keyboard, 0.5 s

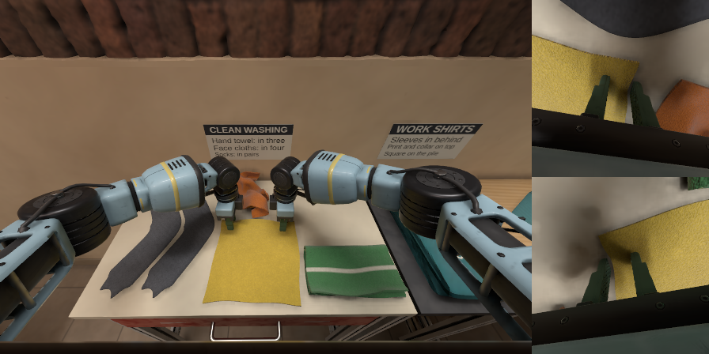R 55 576 378, -1 99 -10, -3 -10 -99, 28. L -115 577 383, 0 100 -9, 4 9 100, 29. Base. Head 0 44. Camera 1411, 0 69 72, 100 0 0

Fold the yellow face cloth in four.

R> a1 f1 s12 x21 L> a1 f1 s13 x22
